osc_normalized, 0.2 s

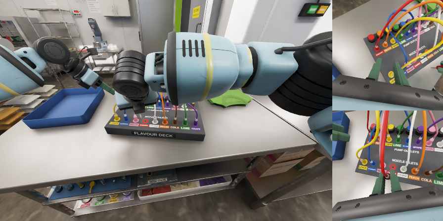R 557 103 1034, 57 17 -80, 30 -95 1, 14. L 665 249 1054, 41 -42 -81, -72 -69 -1, 32. Base. Head 0 37. Camera 215 0 1281, 80 0 -60, 0 -100 0

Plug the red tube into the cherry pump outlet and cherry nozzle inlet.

[0.039, 0.003, -0.075, -0.001, -0.006, -0.084, 0.99, -0.271, -0.041, 0.131, -0.011, -0.007, -0.020, 0.42, 0.000, 0.000, 0.000, 0.000, 0.000]
